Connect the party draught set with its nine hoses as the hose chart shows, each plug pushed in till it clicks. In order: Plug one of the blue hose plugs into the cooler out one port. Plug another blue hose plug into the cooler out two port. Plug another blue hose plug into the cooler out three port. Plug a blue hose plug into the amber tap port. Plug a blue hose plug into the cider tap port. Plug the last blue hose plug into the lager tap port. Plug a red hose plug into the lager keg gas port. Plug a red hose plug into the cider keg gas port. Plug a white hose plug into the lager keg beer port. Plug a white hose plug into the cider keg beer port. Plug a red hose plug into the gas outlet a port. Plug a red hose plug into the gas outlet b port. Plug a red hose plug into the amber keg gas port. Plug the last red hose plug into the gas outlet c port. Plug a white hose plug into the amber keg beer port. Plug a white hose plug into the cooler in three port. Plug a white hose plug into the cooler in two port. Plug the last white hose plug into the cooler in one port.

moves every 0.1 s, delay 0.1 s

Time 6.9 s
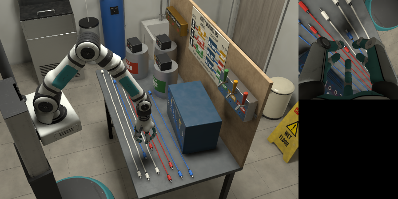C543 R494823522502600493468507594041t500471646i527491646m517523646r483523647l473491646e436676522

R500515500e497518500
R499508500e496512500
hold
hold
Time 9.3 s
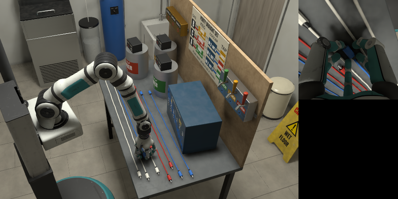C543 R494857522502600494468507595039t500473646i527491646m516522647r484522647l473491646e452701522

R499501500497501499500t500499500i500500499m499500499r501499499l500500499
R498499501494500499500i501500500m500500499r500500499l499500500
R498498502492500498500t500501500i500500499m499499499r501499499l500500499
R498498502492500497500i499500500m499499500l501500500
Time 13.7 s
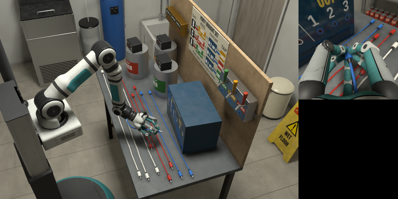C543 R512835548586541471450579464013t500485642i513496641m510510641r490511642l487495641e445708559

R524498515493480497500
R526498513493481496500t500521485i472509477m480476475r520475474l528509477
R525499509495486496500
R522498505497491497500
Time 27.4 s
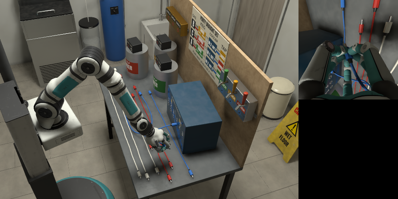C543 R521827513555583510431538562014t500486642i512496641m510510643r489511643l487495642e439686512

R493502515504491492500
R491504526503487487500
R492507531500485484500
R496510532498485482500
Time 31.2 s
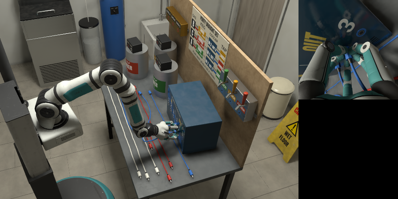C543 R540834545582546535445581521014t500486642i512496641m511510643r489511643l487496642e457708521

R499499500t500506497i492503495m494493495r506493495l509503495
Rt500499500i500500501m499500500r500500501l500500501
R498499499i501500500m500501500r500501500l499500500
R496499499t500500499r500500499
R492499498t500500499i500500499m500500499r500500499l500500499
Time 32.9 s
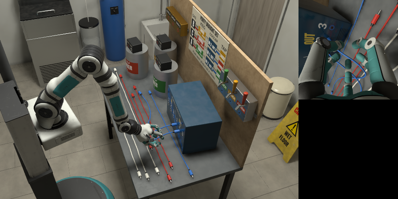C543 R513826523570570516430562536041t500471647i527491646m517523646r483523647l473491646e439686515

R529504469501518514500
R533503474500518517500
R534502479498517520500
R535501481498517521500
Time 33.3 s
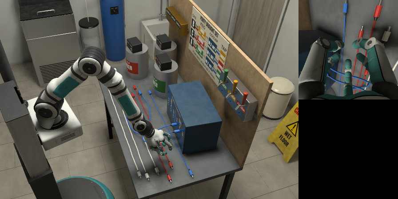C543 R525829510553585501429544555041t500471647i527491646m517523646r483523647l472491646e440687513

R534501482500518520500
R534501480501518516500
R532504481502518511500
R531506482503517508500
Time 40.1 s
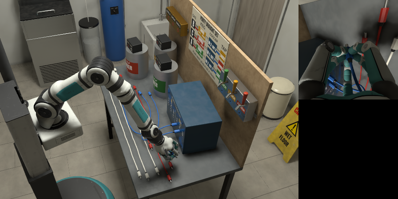C543 R531836507553584514430533563012t500487641i514496641m510511642r491510641l489496640e448696508

R469498525512487484500
R474498528508488482500i473508477m480477477r520479479l525509478
R485498529504489480500
R501499527501491479500
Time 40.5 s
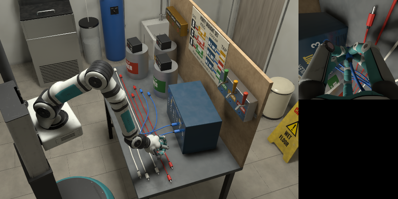C543 R520835519567565537428543555012t500487641i514496641m510511642r491510641l489496640e447697502

R514500523499493478500
R522500517497495478500
R524500511496497480500
R523500508496498484500
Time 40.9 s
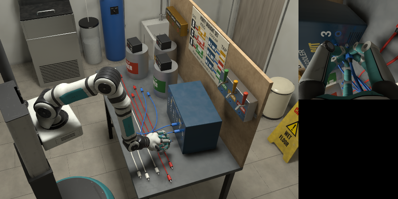C543 R528834528580542542441566546012t500487641i514495641m510511642r491510642l489496640e455707505

R516500505497499490500
R507499502499500495500
hold
hold
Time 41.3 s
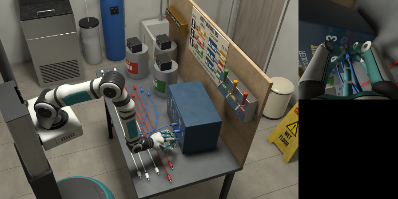C543 R534834530585533542450575543012t500487641i514495641m510511642r491510642l489496640e459714506

hold
R501500501498501498500
R504501502496502495500
R505500503496502494500i472509476m480478477r520480479l525510477
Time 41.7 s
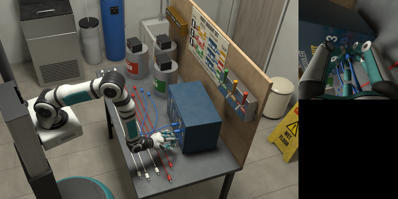C543 R535834530586532540452577542012t500487641i514495641m510511642r491510642l489496640e460714507

R505500503496501494500
R505499502
R505499502
R505499501
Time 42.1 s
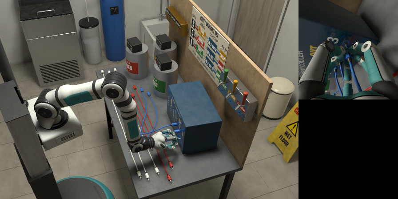C543 R538834531588528538457582539012t500487641i514496641m510512642r491510642l489496640e461717509

R506499501
R508499502
R512499503
R514500504
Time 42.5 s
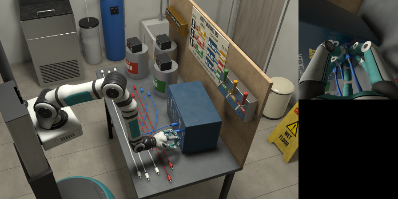C543 R540834531588528538457582539013t500487641i514496641m510512642r491511642l489496640e461718510

R514500504t500517488m479478477l526509477
Rt500518487i473508478m481476475r519476475l524507480
hold
R504500502
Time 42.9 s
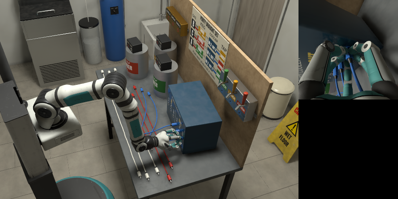C543 R543834532588528538457581539012t500487641i514496641m510512642r491510641l489496639e462719510

R501500501
R498499500
R497499500
R497499500500500500500
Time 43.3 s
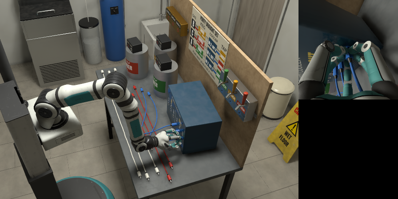C543 R543834532588528538458582539012t500487641i514495641m510511642r491510641l489496639e462718510

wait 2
R498499500t500510494i485505490m489487490r510487490l513505491
Rt500500499i499500500m500499500r500499500l501500500
R497499500t500499500i501500500m500501500r500501500l499500500
R495499499
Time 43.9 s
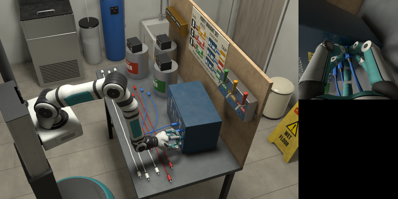C543 R542834532588528538458582539015t500485642i515495642m511512643r490511642l488495641e462718510

R492499498t500500499m500500499r500500499
R488499497i500500499m500500499r500500499l500500499
R484498496t500498499i502500499m501502499r498502499l498499499
R481496494t500497500l497499500
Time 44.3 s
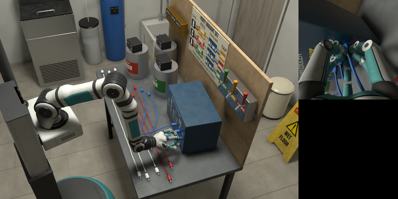C543 R539834531588528538457582539017t500484642i516494642m512513642r489511642l487495640e461718510

R480490490t500496501i503499501m502503501r497504501l496499501
R477482486501501501500t500493503i506498503m503506503r497507503l493498504
R473471489508504506500t500493504i507498504m503507504r496508504l491498505
R470463498516507512500t500493504i507498504r497507504l491498505
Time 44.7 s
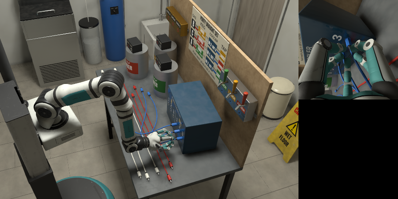C543 R529829526588529537456580542028t500478643i521493643m514517643r486517643l481493642e458712506

R471467518522508517500t500495502m502504502
R473476537526508521500t500497501i503499502m502503501r499503502l496499502
R475487546527508523500i502499501r499502501
R475494547526509524500
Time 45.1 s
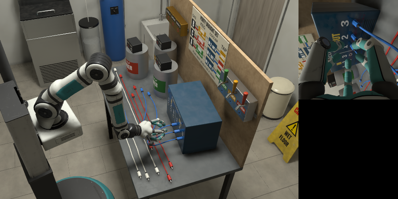C543 R517817537584540538446546570040t500472646i526492646m517522646r484522646l474492646e447694512

R475499545525510525500
R475501543524511525500t500499500
R476503542523513525500
R477504542522514526500
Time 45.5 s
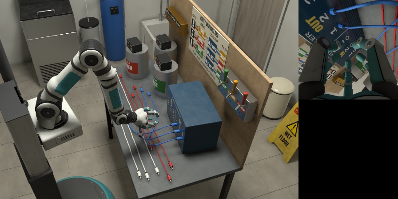C543 R506817557573554543451496587041t500471646i527491647m517523646r483523647l473491646e438685525

R477503541522515526500l499500500
R477503540521517525500
R478503540519519525500
R478504540518519525500
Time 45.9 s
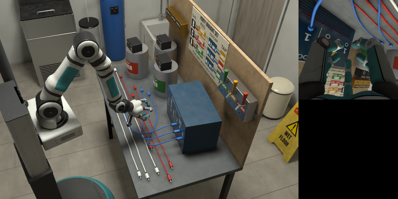C543 R496820575561565545484454587042t500471646i527491647m517523646r483523647l473491646e431682535

R478503539517520525500
R478503539516522525500
R479503539515523524500
R479504539514524524500
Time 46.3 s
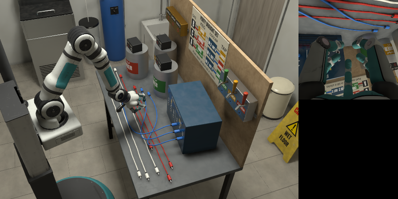C543 R486822593550574545531436571042t500471646i527491647m517523646r483523647l472491646e425680544

R479504538513525524500
R478504538511526524500
R479504539505528525500
R479503540499529526500
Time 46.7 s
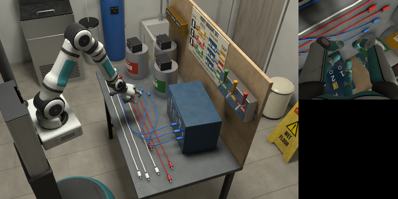C543 R477825610538583541575447538042t500471646i527491647m517523646r483523647l472491646e420681553

R481502536496527523500
R482502531495525519500
R482502530496525516500
R481503533499528515500
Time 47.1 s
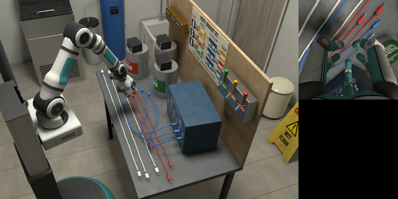C543 R469826626522595523597476504042t500471646i527491647m517523646r483523647l472491646e417685562

R479504537502531513500
R478505539502533512500
R478505540502533511500
R477507541502533511500
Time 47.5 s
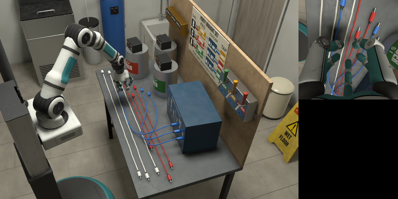C543 R459829643513598516591495458042t500471646i527491647m517523646r483523647l472491646e415692572

R477510541501533511500
R478514540500532510500
R480518536499529509500
R484522527499525507500
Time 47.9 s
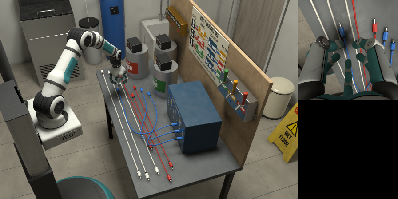C543 R449834661504599511560507420042t500471646i527491647m517523646r483523647l472491646e413703583

R490524517498522506500
R496523507498518505500
R499519501498513504500
R500509498499507502500
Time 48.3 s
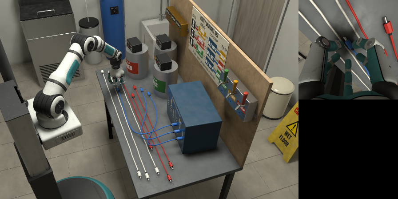C543 R446845668498600507532507405042t500471646i527491647m517523646r483523647l472491646e414716591

hold
hold
hold
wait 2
R500499498
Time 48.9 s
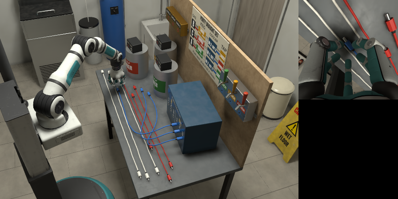C543 R446847668498600507528507404042t500471646i527491647m517523646r483523647l472491646e414718592

R501499498
hold
hold
R499501500505500502500
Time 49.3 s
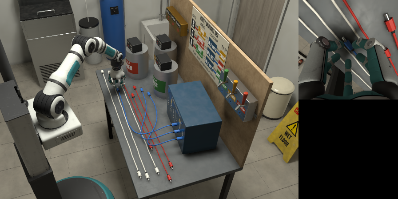C543 R446847667498600507528507404042t500471646i527491647m517523646r483523647l472491646e415718592

R498503503510500503500
R498503504512500503500
R498504504512500503500
R498504503512500504500
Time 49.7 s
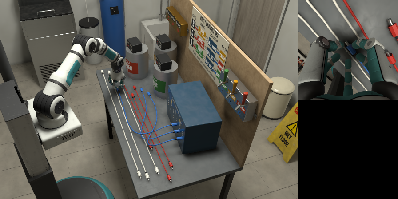C543 R445848670494598520528521406042t500471646i527491647m517523646r483523647l472491646e416717590

R498505503511500503500
R500508502507500502500
R500512500503500501500
R499510499
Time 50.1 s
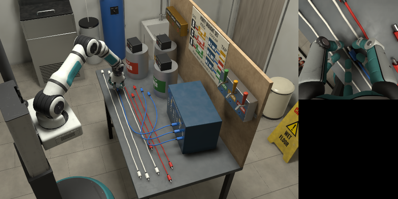C543 R445852671490594532527534410042t500471646i527491647m517523646r483523647l472491646e418717589

R500505499
R504501500
R508499500
R510499501
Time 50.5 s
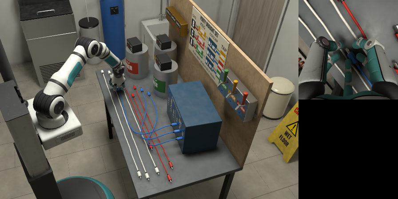C543 R446854672490594533527534410042t500471646i527491647m517523646r483523647l472491646e419720590

R510498502
R506496501
R501493499
R499491496495502499500
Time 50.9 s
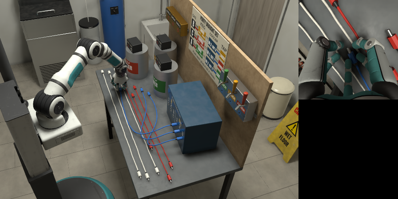C543 R449854673490594533527534410042t500471646i527491647m517523646r483523647l472491646e421721590

R498489494490504497500
R499489494488504497500
R499489493488504497500
R499489493488505497500
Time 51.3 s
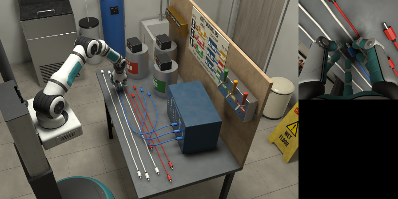C543 R449850670494598520523520405042t500471646i527491647m517523646r483523647l472491646e418719590

R499490493489504497500
R499494495493502498500
hold
hold
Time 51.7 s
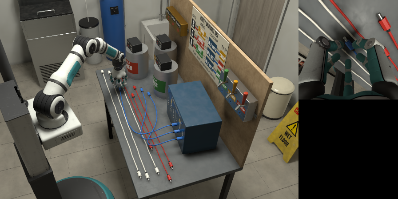C543 R449847668498600507519507402042t500471646i527491647m517523646r483523647l472491646e416720592

R501511499500502500500
R502522499500504499500
R502522499
R500515500501501500500t500501500i498501500m499500500r501499500l501500500
